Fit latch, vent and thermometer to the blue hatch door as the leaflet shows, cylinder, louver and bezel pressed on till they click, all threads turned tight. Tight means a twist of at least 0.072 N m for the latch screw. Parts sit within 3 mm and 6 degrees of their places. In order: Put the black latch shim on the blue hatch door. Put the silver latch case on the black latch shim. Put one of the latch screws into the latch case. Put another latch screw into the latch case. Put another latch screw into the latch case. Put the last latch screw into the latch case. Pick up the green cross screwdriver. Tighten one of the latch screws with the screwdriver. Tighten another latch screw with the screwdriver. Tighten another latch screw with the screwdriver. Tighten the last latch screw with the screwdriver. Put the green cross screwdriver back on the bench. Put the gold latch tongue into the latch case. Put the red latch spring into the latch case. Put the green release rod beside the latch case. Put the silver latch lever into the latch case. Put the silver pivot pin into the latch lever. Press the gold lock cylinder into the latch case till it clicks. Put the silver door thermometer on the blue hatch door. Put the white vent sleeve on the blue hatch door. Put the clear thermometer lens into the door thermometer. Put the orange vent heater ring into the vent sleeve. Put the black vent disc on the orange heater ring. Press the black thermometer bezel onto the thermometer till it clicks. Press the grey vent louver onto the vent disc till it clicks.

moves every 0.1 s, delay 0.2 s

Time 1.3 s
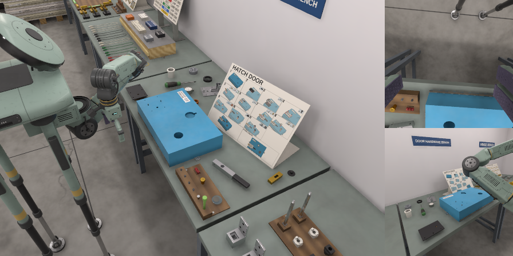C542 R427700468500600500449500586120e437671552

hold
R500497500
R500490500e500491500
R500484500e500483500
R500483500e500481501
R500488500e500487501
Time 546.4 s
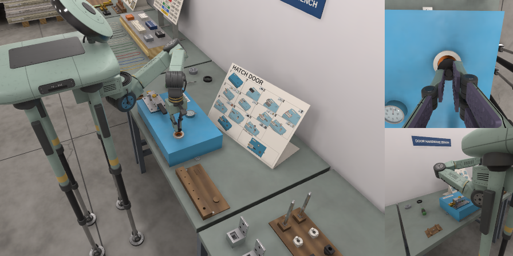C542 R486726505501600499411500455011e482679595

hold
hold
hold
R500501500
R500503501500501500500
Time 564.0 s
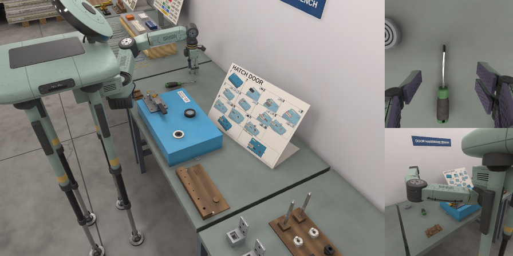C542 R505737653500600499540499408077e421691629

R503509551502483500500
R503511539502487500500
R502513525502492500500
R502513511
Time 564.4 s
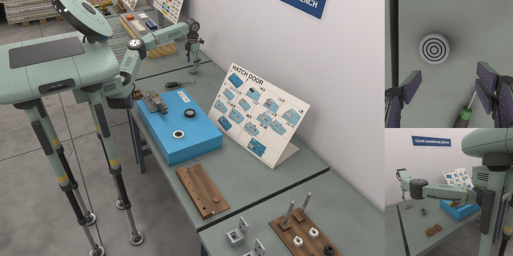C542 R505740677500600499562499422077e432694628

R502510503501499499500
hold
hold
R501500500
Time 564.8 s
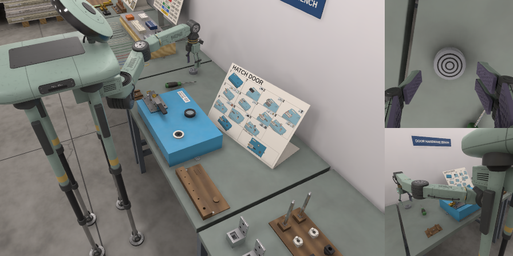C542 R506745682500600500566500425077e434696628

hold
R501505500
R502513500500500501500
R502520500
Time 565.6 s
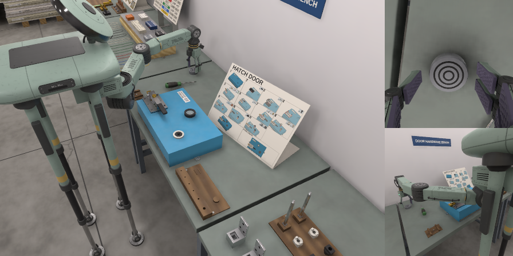C542 R507755682499600500566500425077e434700629

R500503500
hold
R500500500500501500472
hold
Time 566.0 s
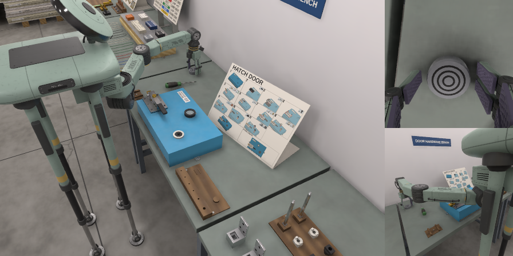C542 R507757682500600500566500425077e434701629

hold
hold
hold
hold
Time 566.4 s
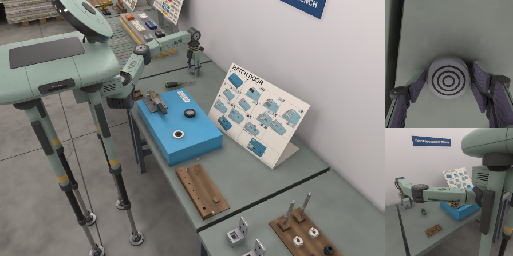C542 R507757682500600500566500424062e434701629

hold
hold
R500498500
R500491500
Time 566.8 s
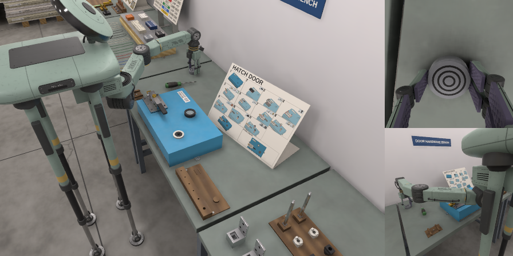C542 R507757682500600500566500425057e434701629

R500484500
R500483500
R500486500
R500492500
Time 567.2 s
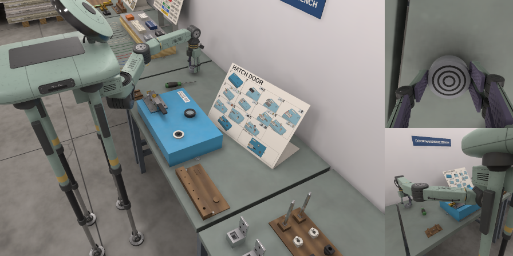C542 R507751682500600500566500425057e434699628

hold
hold
R500491499
R500481495500501500500
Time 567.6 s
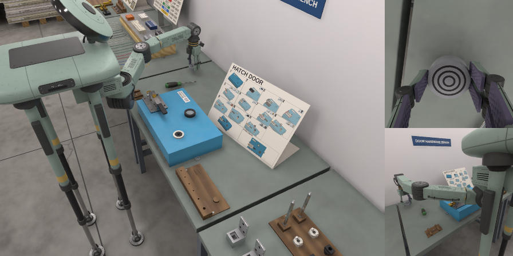C542 R507749682500600500566500425057e435698628

R498475482500507500500
R496474467500513500500e477490502
R495480454500518500500
R495489447499520501500
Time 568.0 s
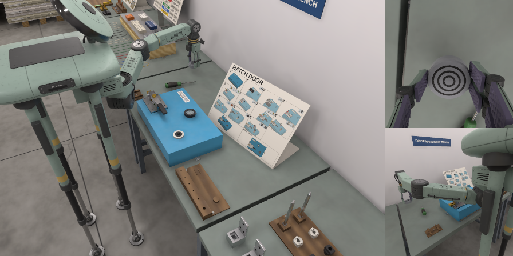C542 R506739674500600501557501418057e429693628

R495493444499521501500
R494494442499522500500
R494494442498522500500
R494493443498522501500
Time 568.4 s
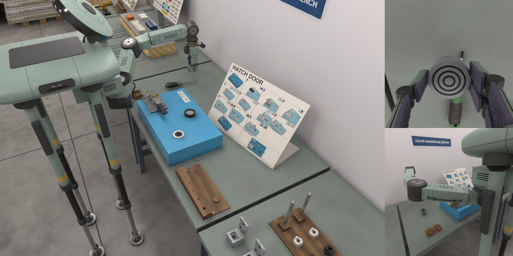C542 R503735650500600502529502404057e417691628

R495493443499522501500e489487496
R495494443499521500500e491483495
R494494442498522500500e495488496
R494494443498522500500e500494498
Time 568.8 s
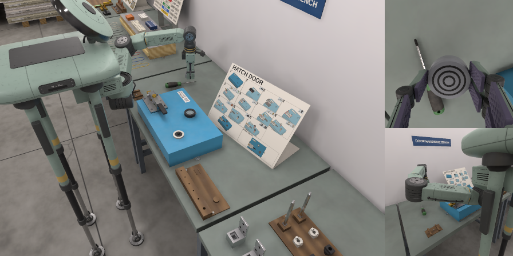C542 R501733628500600502501502400057e412688628

R495494443499521500500e505498500
R495493443499521501500
R495494443499522501500
R495494443499522500500
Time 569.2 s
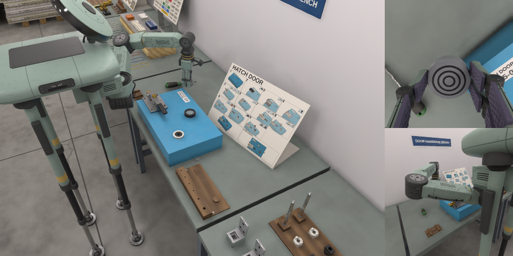C542 R498729600500600502465501406057e413684626

R495493442499522500500
R495493443499522501500
R495494442499522501500
R495494441499522500500
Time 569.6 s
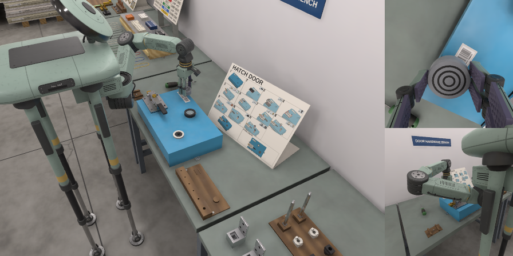C542 R495727576500600502437501423057e422681626

R495494443498521500500e540497493
R494493442498522500500e547499489
R495494443499522500500e548494485
R494494442499522500500e549489478
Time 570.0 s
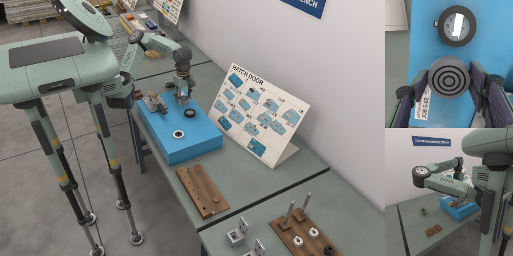C542 R492724551500600501415501447057e439678622

R494493442499522501500
R495493444499521500500
R495493443499521500500e552494464
R495495446499520500500e550499462
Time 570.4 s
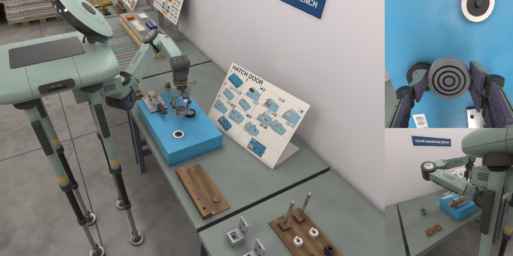C542 R490721529500600501403500474057e455674614

R496500456499518500500e546510466
R497504468499513500500e536514473
R499509482499507500500
R500511492
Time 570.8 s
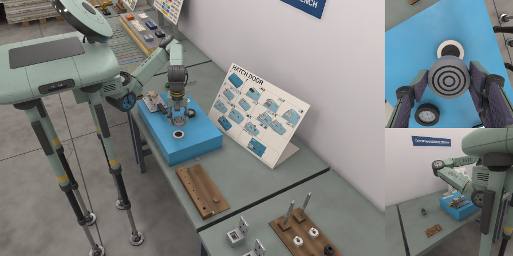C542 R487721506500600501400500504057e480674595

R500507498
hold
hold
hold
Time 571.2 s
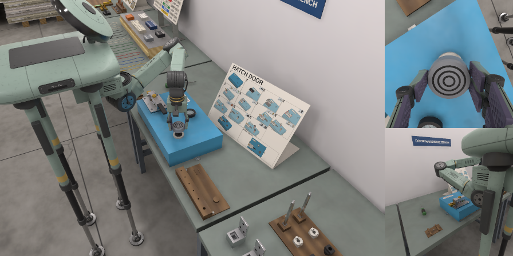C542 R487724504500600500400500506057e482676593

R499502501
R499505501
R499506500
R500505500
R500505500
